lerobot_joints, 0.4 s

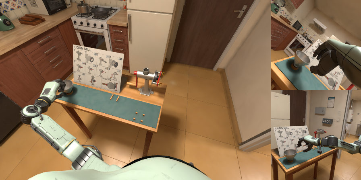R joints -89 34 76 -64 -68 56, 293 723 140, 57 26 -78, 65 44 62, 38, tips 20 28 148, 31 85 150, 8 85 150, -13 48 80. Torso joints 585. Base. Head 31 49. Camera 97 41 739, 56 34 -75, 52 -85 0
{"j1.pos": -88.8, "j2.pos": 34.1, "j3.pos": 76.4, "j4.pos": -64.1, "j5.pos": -68.4, "j6.pos": 55.9, "grip.pos": 33, "thumb_x.pos": 19.7, "thumb_y.pos": 27.7, "thumb_z.pos": 148.3, "index_x.pos": 30.9, "index_y.pos": 85.0, "index_z.pos": 149.9, "middle_x.pos": 7.8, "middle_y.pos": 85.1, "middle_z.pos": 150.0, "ring_x.pos": -13.4, "ring_y.pos": 48.3, "ring_z.pos": 80.2, "t1.pos": 585.2, "forward.pos": 0.0, "left.pos": 0.0, "turn_left.pos": 0.0, "pan.pos": 31.5, "tilt.pos": 48.8}

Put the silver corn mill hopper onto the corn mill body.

{"j1.pos": -89.0, "j2.pos": 35.4, "j3.pos": 69.9, "j4.pos": -65.4, "j5.pos": -62.2, "j6.pos": 64.4, "grip.pos": 33, "thumb_x.pos": 19.8, "thumb_y.pos": 27.6, "thumb_z.pos": 148.3, "index_x.pos": 30.9, "index_y.pos": 85.3, "index_z.pos": 149.9, "middle_x.pos": 7.8, "middle_y.pos": 85.1, "middle_z.pos": 149.9, "ring_x.pos": -13.4, "ring_y.pos": 48.3, "ring_z.pos": 80.3, "t1.pos": 585.3, "forward.pos": 0.0, "left.pos": 0.0, "turn_left.pos": 0.0, "pan.pos": 31.3, "tilt.pos": 48.8}
